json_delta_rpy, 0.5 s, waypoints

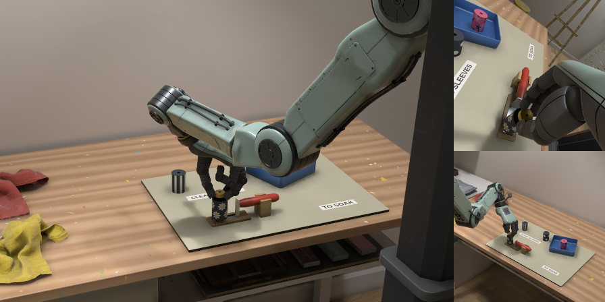R 608 88 93, 0 0 -100, -24 -97 0, 17, tips 21 36 149, 31 73 150, 8 73 149, -13 52 68. Base. Camera -832 725 933, 83 -37 -42, -40 -92 2

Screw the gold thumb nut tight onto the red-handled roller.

{"arm": {"position": {"x": 0.3, "y": 0.1, "z": -0.2}, "rotation": {"roll": 0.1, "pitch": 0.1, "yaw": 8.8}, "grip": 0.18, "thumb": {"thumb_x": -0.1, "thumb_y": -1.8, "thumb_z": 0.1}, "index": {"index_x": 0.0, "index_y": 2.1, "index_z": 0.1}, "middle": {"middle_x": 0.0, "middle_y": 1.0, "middle_z": 0.0}, "ring": {"ring_x": 0.0, "ring_y": 0.1, "ring_z": 0.0}}, "base": {"forward": 0.1, "left": 0.0, "turn_left": 0.0}}
